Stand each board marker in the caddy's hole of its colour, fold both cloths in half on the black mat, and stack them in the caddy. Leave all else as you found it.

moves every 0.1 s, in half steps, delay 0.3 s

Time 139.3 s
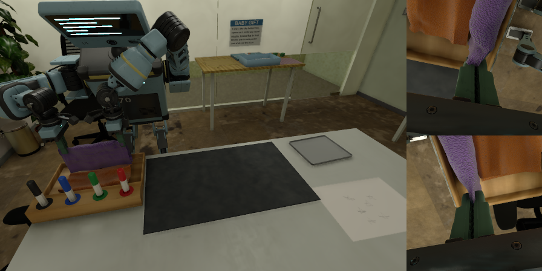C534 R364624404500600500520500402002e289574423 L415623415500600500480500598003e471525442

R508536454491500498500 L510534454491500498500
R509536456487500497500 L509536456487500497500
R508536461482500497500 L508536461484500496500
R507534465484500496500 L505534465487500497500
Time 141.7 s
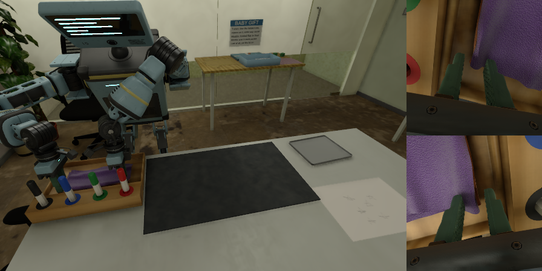C534 R369640379503599488520488403026e297581418 L420640389503599488481512597026e467539434

R494434533500500500540 L494436533500500500540
R493430543500500500535 L491432544500500500540e520454528
R492422546 L491422544500500500527e526456528
R492420546 L491420544e534464526
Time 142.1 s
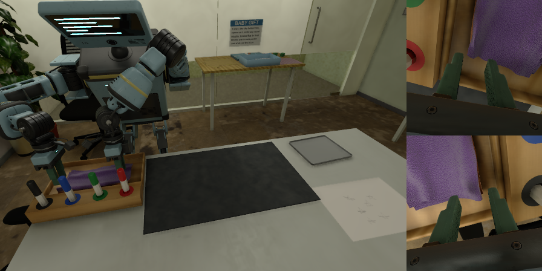C534 R368630383503599488520488403049e295576419 L419630394503599488481512597043e469531438

R491420542 L493420541e534472524
R492426538 L492426538e526472526
R495442528 L493444529e514476521
R497462518 L497464518e511488511
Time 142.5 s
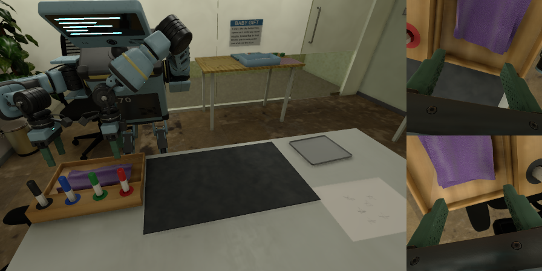C534 R367613393503599487520487403070e291568422 L417613403502599488481512597070e476523444

R498484507 L500482506e509500502
R501496502 Le504504499
hold
hold
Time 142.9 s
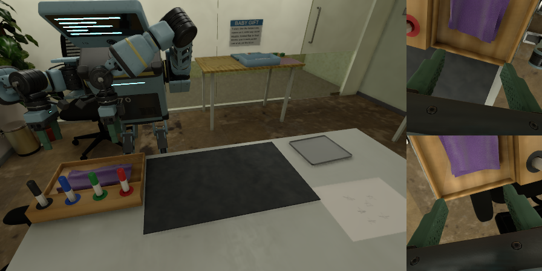C534 R366604397503599488520487403070e290565423 L416604408503599488481512597070e478520447

hold
hold
hold
hold
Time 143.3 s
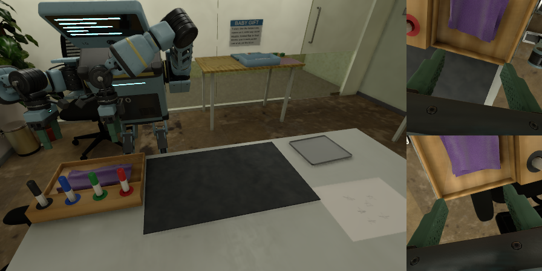C534 R366603397503599488520488403070e291565423 L416604408503599489481512597070e479520447

hold
hold
hold
hold
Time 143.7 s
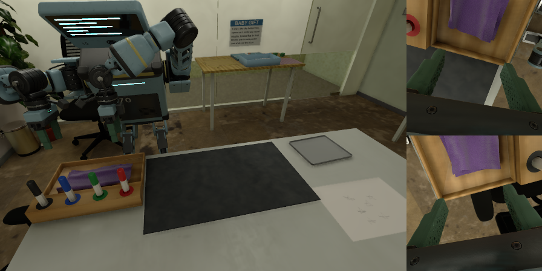C534 R366604397503599488520488403070e291565423 L416604408503599489481512597070e478520447

done
